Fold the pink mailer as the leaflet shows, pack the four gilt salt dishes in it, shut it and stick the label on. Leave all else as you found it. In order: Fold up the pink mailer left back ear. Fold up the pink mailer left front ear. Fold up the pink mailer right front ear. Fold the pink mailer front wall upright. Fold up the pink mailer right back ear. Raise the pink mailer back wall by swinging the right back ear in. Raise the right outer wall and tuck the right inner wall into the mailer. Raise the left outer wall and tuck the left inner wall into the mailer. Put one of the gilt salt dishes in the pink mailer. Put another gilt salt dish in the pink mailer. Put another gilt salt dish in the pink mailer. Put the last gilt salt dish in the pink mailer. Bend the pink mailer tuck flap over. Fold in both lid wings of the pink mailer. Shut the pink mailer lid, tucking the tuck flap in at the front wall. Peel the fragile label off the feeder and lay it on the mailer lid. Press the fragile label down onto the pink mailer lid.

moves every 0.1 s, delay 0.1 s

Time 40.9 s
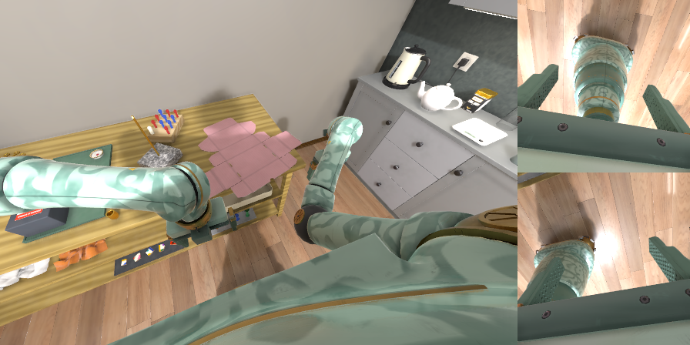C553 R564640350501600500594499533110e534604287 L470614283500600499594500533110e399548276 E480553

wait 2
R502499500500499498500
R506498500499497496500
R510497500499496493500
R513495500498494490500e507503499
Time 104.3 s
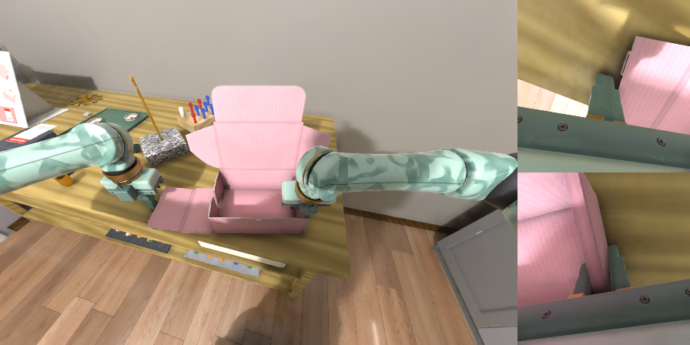C546 R528606318500595532600501497013e600551292 L426608318500600500600500499000e374548268 E500546

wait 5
L505504502
L509505502
L510499502
L511489501
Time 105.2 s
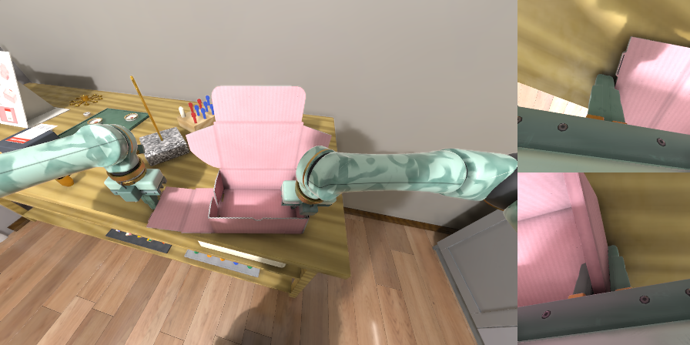C546 R529606318500595532600501497013e600551292 L428609319500600500600500499000e375549269 E500546

L516480501
L522475500
L528476500
L531480500500500498513
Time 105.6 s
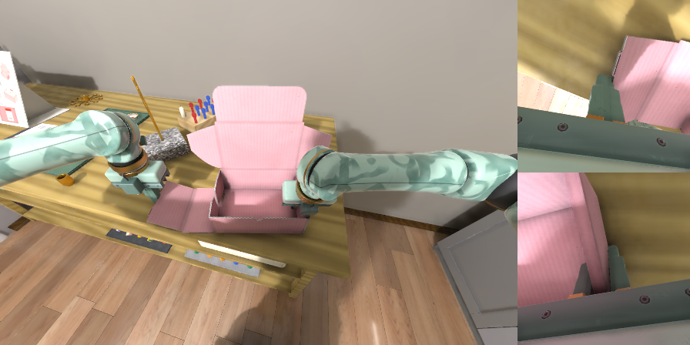C546 R529606318500595532600501497014e600551292 L432601319499600500600501499000e378545273 E500546

L529481500505500498500
L524477501510500499513
L523474500514500500500
L524475500515500500516
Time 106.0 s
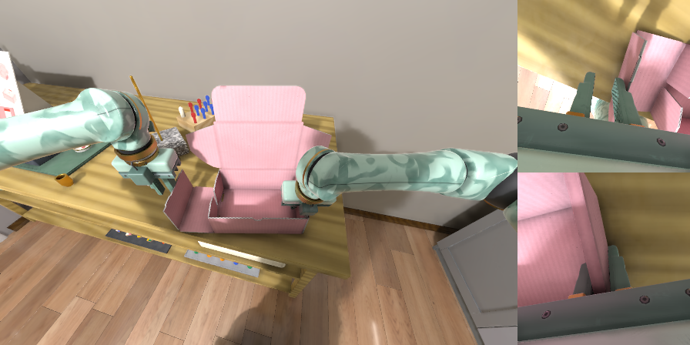C546 R529606318500595532600501497013e600551292 L444590319500600507600500499024e382540277 E500546

L526478500515500499500
L529482500515500499516
L531488501510500500500
L533494501504501500516
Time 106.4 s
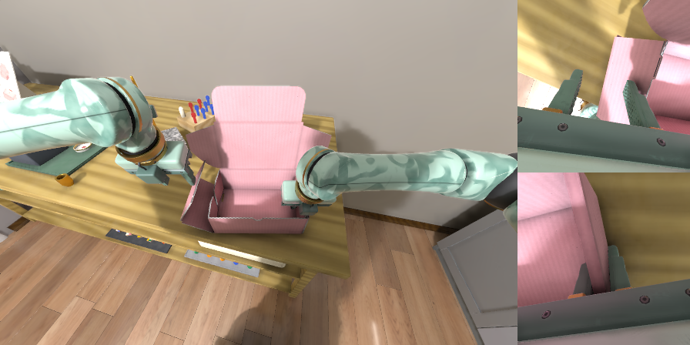C546 R529606318500595532600501498013e600551292 L455581318500595531600500499056e385535281 E500546

L534501501
L533508501499500500504
L531513501
L528517501
